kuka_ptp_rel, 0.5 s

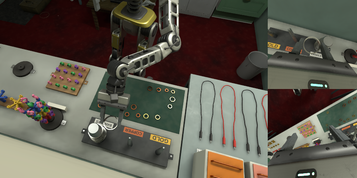R joints 128 4 -96 73 -53 98 -111, 402 35 401, 0 0 -100, 0 100 0, 110. L joints 59 31 -42 68 25 -69 -140, 690 322 167, 67 21 -71, 30 -95 0, 57. Torso joints 465. Base. Camera 799 484 759, -42 -24 -88, -51 86 1

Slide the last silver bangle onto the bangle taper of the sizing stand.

R: PTP_REL {A1 0.02, A2 -0.05, A3 0.01, A4 -0.02, A5 0.01, A6 0.01, A7 0.04}
L: PTP_REL {A1 7.98, A2 -12.29, A3 -2.78, A4 -20.28, A5 -1.80, A6 7.40, A7 -3.25}
L: GRIP(46.8)
